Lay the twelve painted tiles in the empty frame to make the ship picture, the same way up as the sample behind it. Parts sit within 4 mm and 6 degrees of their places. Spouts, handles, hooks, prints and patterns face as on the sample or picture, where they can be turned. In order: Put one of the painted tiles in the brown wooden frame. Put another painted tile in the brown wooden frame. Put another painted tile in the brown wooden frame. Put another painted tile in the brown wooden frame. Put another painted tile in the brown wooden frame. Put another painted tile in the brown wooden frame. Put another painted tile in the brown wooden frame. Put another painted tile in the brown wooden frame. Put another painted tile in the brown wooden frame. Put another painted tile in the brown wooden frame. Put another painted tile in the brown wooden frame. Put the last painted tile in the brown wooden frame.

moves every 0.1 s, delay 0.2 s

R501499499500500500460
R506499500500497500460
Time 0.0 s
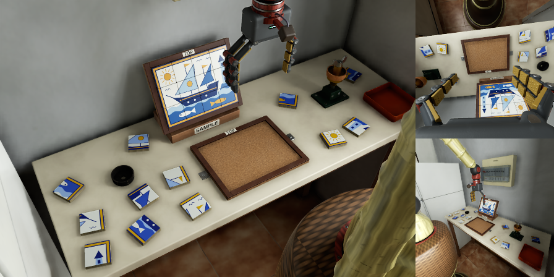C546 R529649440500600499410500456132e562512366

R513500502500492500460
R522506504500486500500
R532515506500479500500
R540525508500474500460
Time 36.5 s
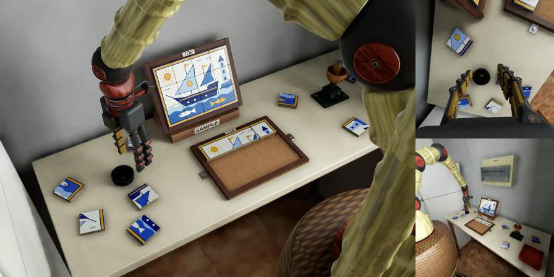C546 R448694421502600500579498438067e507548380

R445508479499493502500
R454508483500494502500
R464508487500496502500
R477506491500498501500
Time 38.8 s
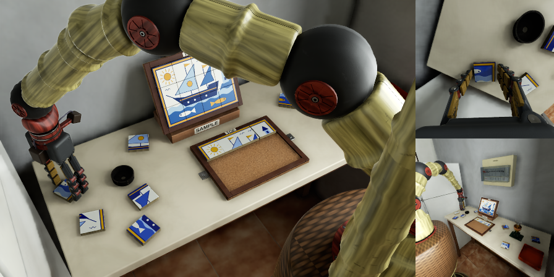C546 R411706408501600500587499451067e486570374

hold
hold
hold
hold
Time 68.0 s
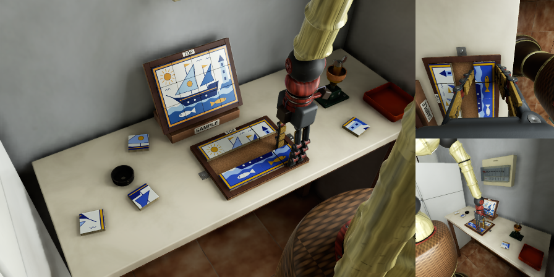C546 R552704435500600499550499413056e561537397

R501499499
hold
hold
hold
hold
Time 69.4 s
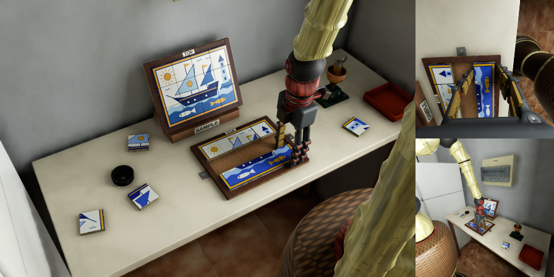C546 R553704435500600499550499413061e561537398

R499486499500499500507
R491485495500497500500
R480488490500494500500
R465492484500490500500
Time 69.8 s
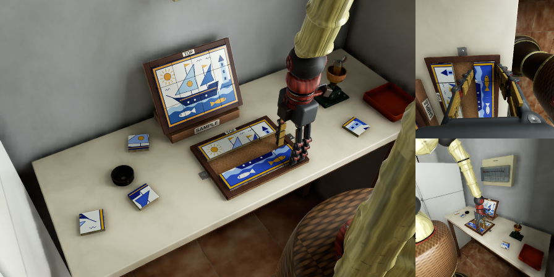C546 R552701435500600499550499413061e562535396

R453493479500486500500
R443495475500482500500
R438495472500480501500
R435496471499480501500
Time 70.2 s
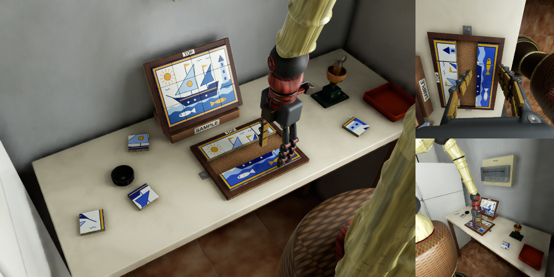C546 R539698429501600499562499421068e554532390

R434497471499480501500
R434498471499479501500
R435500470499479502500
R435500471500479502500
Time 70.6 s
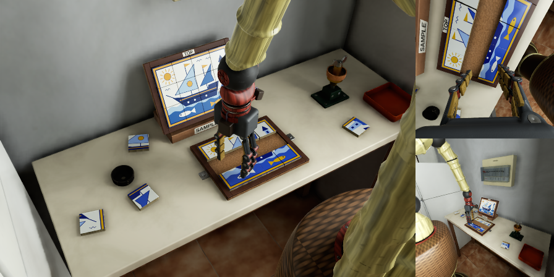C546 R512697418502600500582498442068e539533382

R436501471499480502500
R435501471499480502500
R435502471499479501500
R435502471499479501500
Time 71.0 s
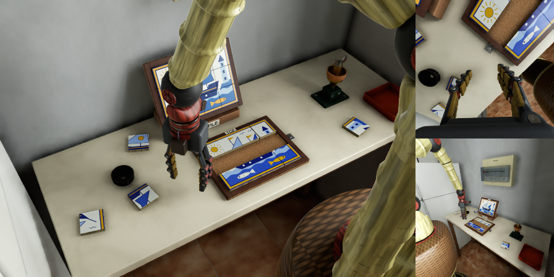C546 R484697406502600500595498469068e523536374

R435503472499480502500
R438503473499480502500
R442503474500481501500
R451503478500484501500
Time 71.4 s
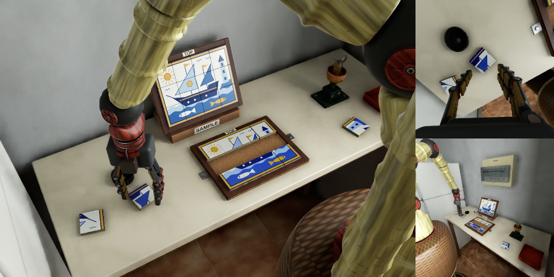C546 R456699395502600500600498498068e509542367

R461504483500488502500
R475504489499492502500
R486503494499495501500
hold
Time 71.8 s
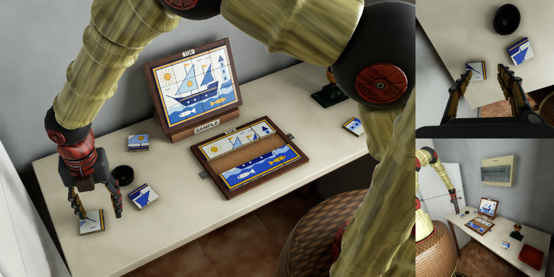C546 R435701385502600501598498522068e497550362

R499499499
hold
hold
R501504499
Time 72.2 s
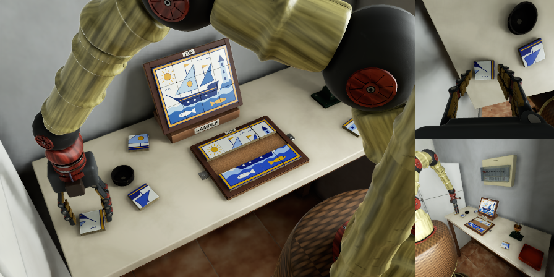C546 R431702384501600500597499526068e495552361

R502509500
R502509500
R501503500500500501484
R501500499
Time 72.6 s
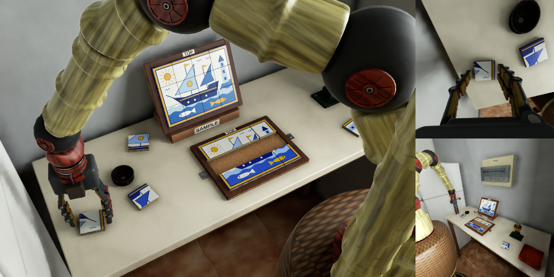C546 R431705384501600500597499526068e494554362

R502499499
hold
hold
hold
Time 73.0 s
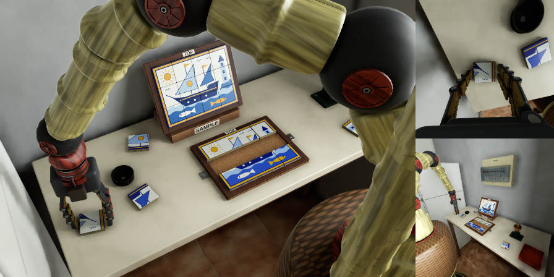C546 R431706384501600500597500526064e494555362

R501492500500500500493
R502485500500501500500
R508483504500508500504
R516485508500516500500
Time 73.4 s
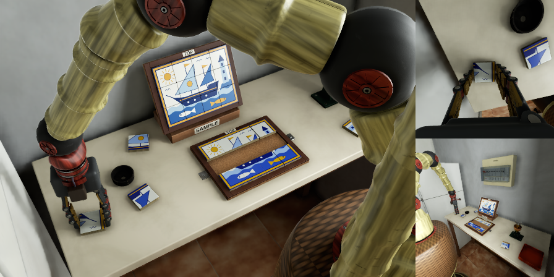C546 R431706384501600500597499526056e494554362

R527488514500526500500
R535489519500535500500
R543492523500543500500
R547493525500548499500
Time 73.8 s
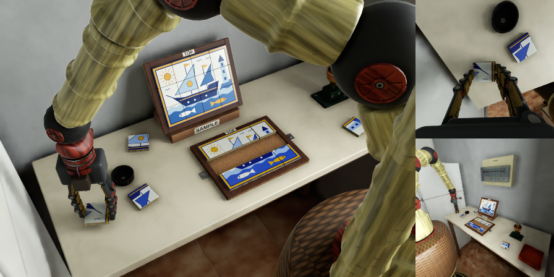C546 R437700387500600500600500504056e499549363

R548493526500550499500
R548494526501550499500
R548496527501550499500
R548497527500550499500
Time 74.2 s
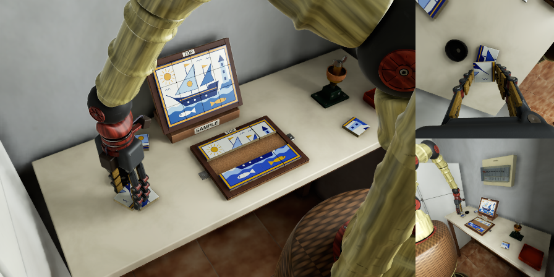C546 R455697397500600499580500440056e510542369

R548498526500551499500
R548498526500551499500
R548499526501550499500
R548500526501550500500
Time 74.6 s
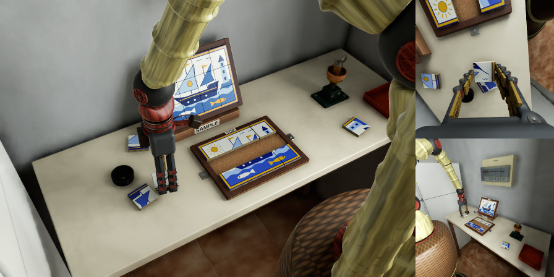C546 R475697409500600499519499402056e520538375

R547500525501548500500
R543500524500545500500
R537502520500538499500
R529503516500531499500
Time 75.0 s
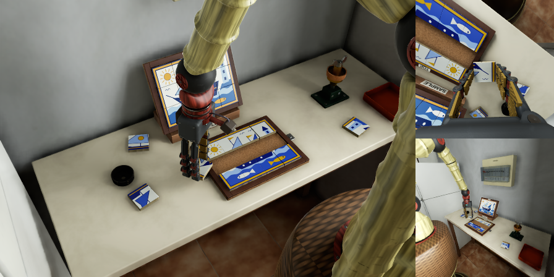C546 R495697420499600500448500414056e531536382

R519503510501520499500
R511502506501511499500
R505501502500505499500
hold
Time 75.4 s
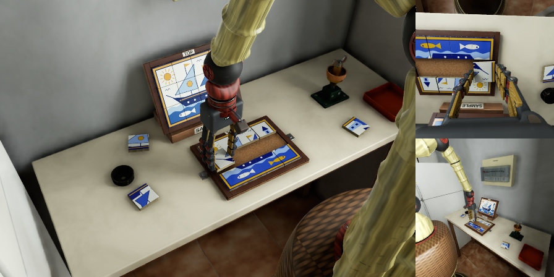C546 R508699427500600500416500446056e537537387

hold
hold
R502500499501500501500
R502503499
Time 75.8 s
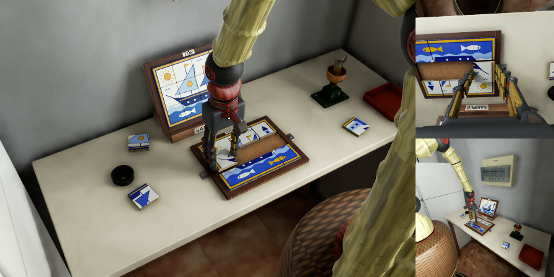C546 R509700427501600499413501450056e537537388

R501507499
R500509500
R500507500
R499503499
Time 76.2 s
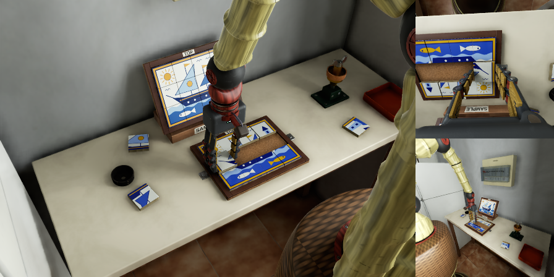C546 R509702427500600500413500450056e536538388

hold
R501499498
hold
hold
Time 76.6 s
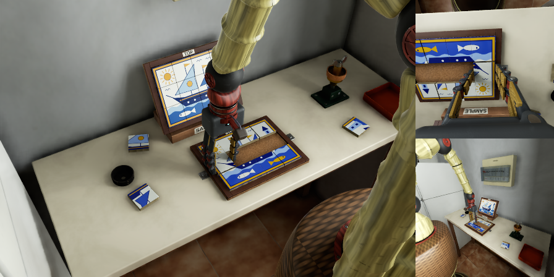C546 R508704427500600500413500450056e535540390

R501499498500500500510
R501499498500500500506
hold
hold
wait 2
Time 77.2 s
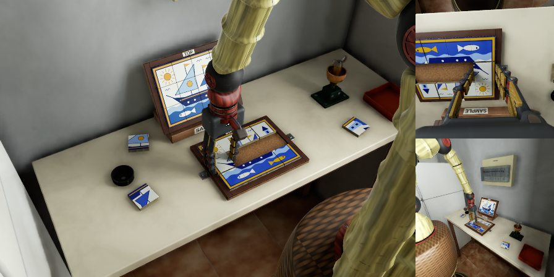C546 R508704427500600500413500450056e535540389

hold
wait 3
R501499500
hold
R502499500
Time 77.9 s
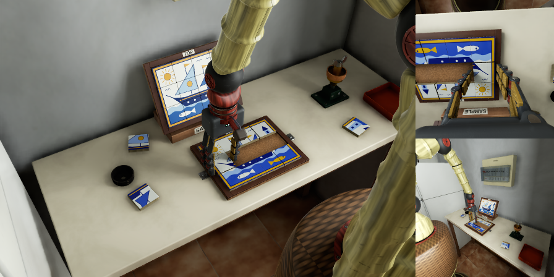C546 R508704427500600500413500450062e535540389

R502499500500500500500
hold
hold
R501492500
R503486500500499500505
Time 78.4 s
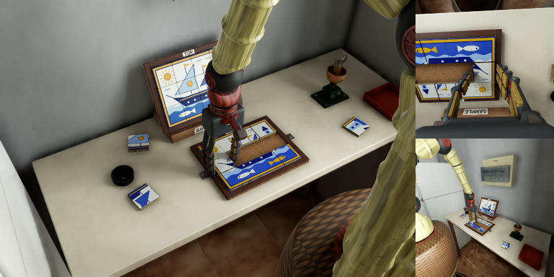C546 R508704427500600500413500450062e535540390

R510484503500495500500
R520487507500490500500
R533490513500484500500
R544493517500479500500
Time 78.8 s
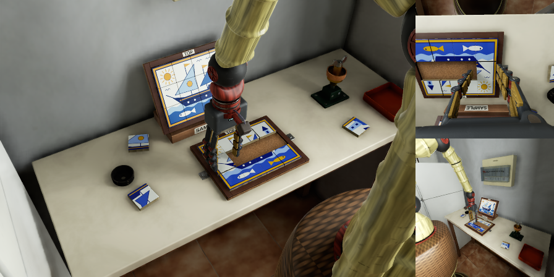C546 R511700428500600500416500446063e537537388

R553494520500474500500
R559495522501470500500
R561497523501469499500
R561498523501469499500
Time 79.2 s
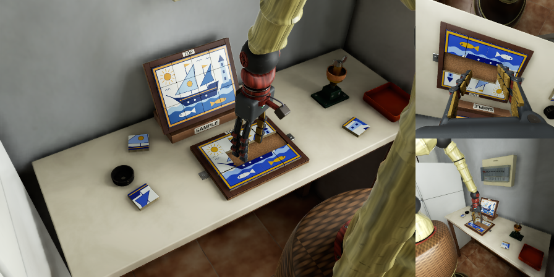C546 R529697435499600499438499422067e548535391

R561499524500469499500
R562500523500468499500
R562501523501468498500
R561501523501469498500
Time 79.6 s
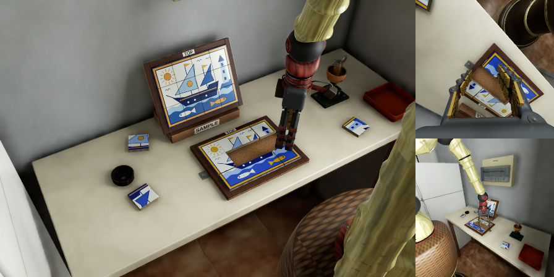C546 R555697445499600499479499402067e563535396

R561502523501469499500
R560503523501469499500
R558504522501470499500
R555503521501472498500
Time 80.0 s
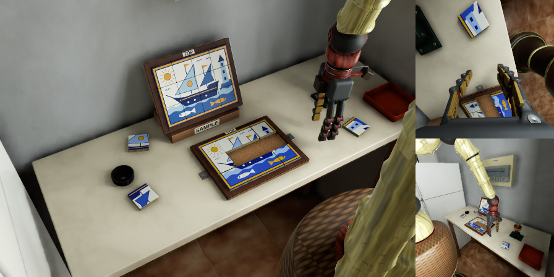C546 R580698454498600499525499403067e578537401

R546504518501476498500
R536504513501481499500
R523504508500488499500
R513503505501493499500
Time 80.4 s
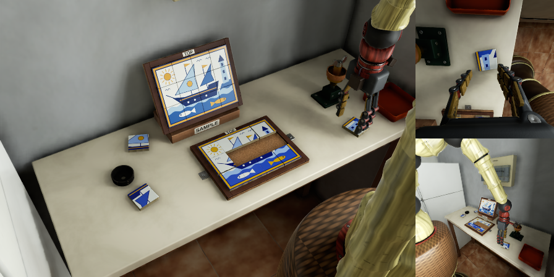C546 R602701463499600499559500419067e590542406

R505501502
R501500499500499499500
hold
hold
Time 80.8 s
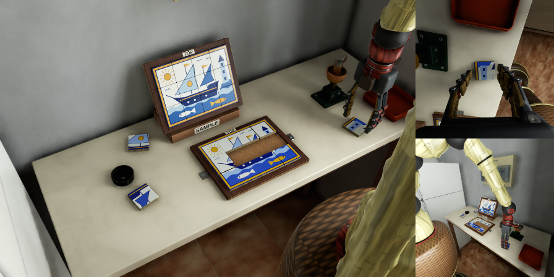C546 R607702465499600500567500425067e594545408

R500498499
hold
R499497498
hold
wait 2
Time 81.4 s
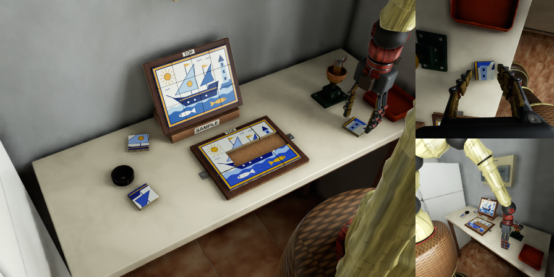C546 R607702465500600499567500425067e594545408

R499504498
R499510498
R499509498
R499504499501500500484
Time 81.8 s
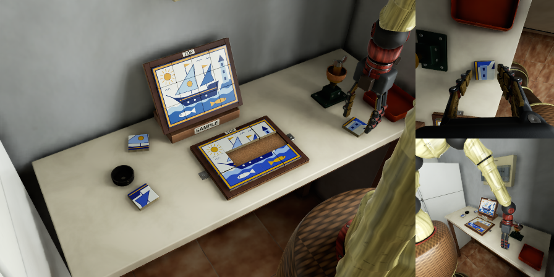C546 R607703465500600499567500425067e594545408

R499500499
hold
R500499499
hold
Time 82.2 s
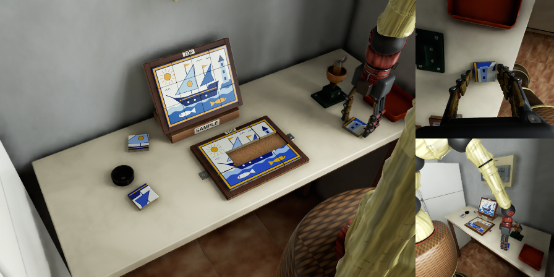C546 R607706464500600500567500425067e594547410

hold
hold
hold
R500498499500500500493
